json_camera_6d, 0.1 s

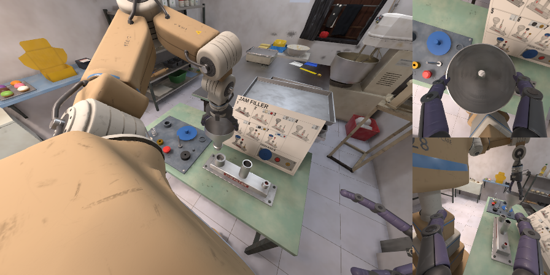R 309 192 288, -91 -18 37, 36 -78 51, 126, tips 0 -74 146, 0 74 147. L 55 -50 571, 10 38 92, 97 16 -17, 122, tips 0 70 147, 0 -69 147. Base. Head 54 47. Camera 1438, 0 -69 -73
{"right": {"position": [0.309, 0.192, 0.288], "rotation": [-0.194, -0.597, -0.779, 0.362, -0.781, 0.509], "gripper": 0.126, "thumb": [0.000, -0.074, 0.146], "index": [0.000, 0.074, 0.147]}, "left": {"position": [0.055, -0.050, 0.571], "rotation": [0.210, -0.910, 0.357, 0.973, 0.157, -0.172], "gripper": 0.122, "thumb": [0.000, 0.070, 0.147], "index": [0.000, -0.069, 0.147]}, "base": [0.000, 0.000, 0.000], "head": [0.934, 0.812]}

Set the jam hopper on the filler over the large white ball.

{"right": {"position": [0.309, 0.192, 0.288], "rotation": [-0.195, -0.596, -0.779, 0.363, -0.781, 0.508], "gripper": 0.126, "thumb": [0.000, -0.074, 0.146], "index": [0.000, 0.074, 0.147]}, "left": {"position": [0.067, -0.030, 0.553], "rotation": [0.199, -0.909, 0.367, 0.975, 0.148, -0.164], "gripper": 0.108, "thumb": [0.000, 0.052, 0.151], "index": [0.000, -0.040, 0.152]}, "base": [0.000, 0.000, 0.000], "head": [0.934, 0.812]}
